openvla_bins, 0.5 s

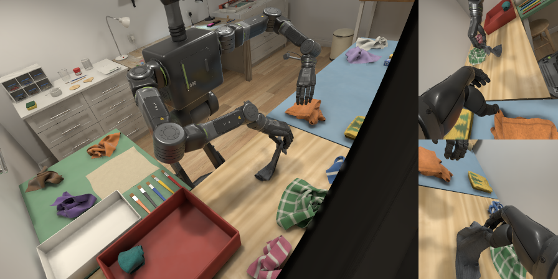R 291 13 975, 32 72 62, 95 -27 -18, 2, tips 17 42 122, 22 59 125, 4 58 125, -13 54 122, -28 56 109. L 428 -192 1130, 14 80 59, 39 -59 70, 60, tips 15 -9 124, 21 -84 125, 4 -84 125, -13 -85 122, -28 -87 109. Base. Camera 1619, -17 -75 -64

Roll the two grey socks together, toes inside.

104 107 88 128 129 135 0 128 128 128 128 128 128 128 128 128 128 128 128 128 128 128 128 128 128 128 128 128 159 128 128 128 128 128 128 128 128 128 128 128 128 128 128 128 128 128 128
